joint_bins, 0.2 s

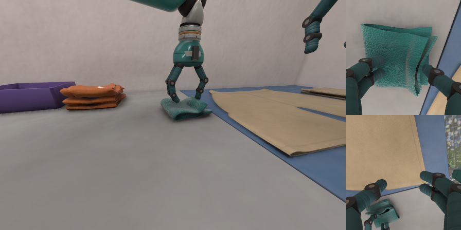R joints 112 88 -63 115 109 -99 -127, 446 -275 182, 0 1 -100, -100 -4 0, 53, tips 0 -36 145, 12 34 147, -12 34 146. L joints 121 33 -85 76 -81 83 0, 549 -22 54, 0 0 -100, 38 -92 1, 61, tips 0 40 145, 12 -38 147, -12 -38 147. Torso joints 380. Base. Head 3 23. Camera 187 5 140, 92 5 -39, 5 -100 0

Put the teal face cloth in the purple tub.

128 128 128 128 128 128 128 108 128 128 128 128 128 128 128 128 128 126 133 130 133 127 122 129 123 128 128 128 128 128 128 128 128 128 128 128 128 128 128 128
